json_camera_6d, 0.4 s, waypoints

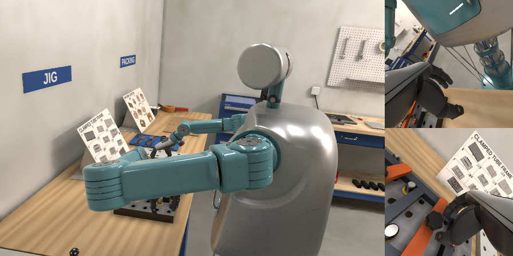R -160 177 1486, -10 95 30, -99 -13 9, 46, tips 15 16 125, 24 77 126, 6 77 125. L -97 275 983, -10 95 31, -82 10 -56, 54, tips 16 -12 125, 24 -80 125, 6 -81 125. Base. Camera 733, 10 -95 -30
{"right": {"position": [-0.160, 0.177, 1.486], "rotation": [-0.125, 0.290, -0.949, -0.988, -0.129, 0.091], "gripper": 0.046, "thumb": [0.015, 0.016, 0.125], "index": [0.024, 0.077, 0.126], "middle": [0.006, 0.077, 0.125]}, "left": {"position": [-0.097, 0.275, 0.983], "rotation": [0.563, 0.308, -0.767, -0.821, 0.100, -0.562], "gripper": 0.054, "thumb": [0.016, -0.012, 0.125], "index": [0.024, -0.080, 0.125], "middle": [0.006, -0.081, 0.125]}, "base": [0.000, 0.000, 0.000]}

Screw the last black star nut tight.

{"right": {"position": [-0.162, 0.184, 1.464], "rotation": [-0.126, 0.295, -0.947, -0.988, -0.128, 0.091], "gripper": 0.046, "thumb": [0.016, 0.017, 0.124], "index": [0.023, 0.077, 0.125], "middle": [0.006, 0.077, 0.125]}, "left": {"position": [-0.097, 0.276, 0.982], "rotation": [0.562, 0.308, -0.767, -0.821, 0.101, -0.561], "gripper": 0.054, "thumb": [0.016, -0.012, 0.125], "index": [0.024, -0.081, 0.125], "middle": [0.006, -0.081, 0.125]}, "base": [0.000, 0.000, 0.000]}
